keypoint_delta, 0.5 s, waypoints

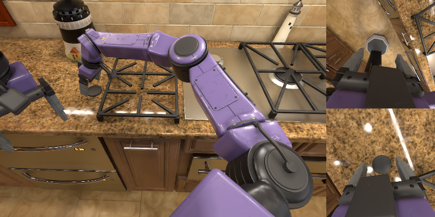R -300 503 557, -36 93 10, 28 0 96, 86. L -251 294 199, 0 100 0, 73 0 69, 94. Camera 542, 0 76 65, 100 0 0

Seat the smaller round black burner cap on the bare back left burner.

R500508499500499502500499502 L500500499
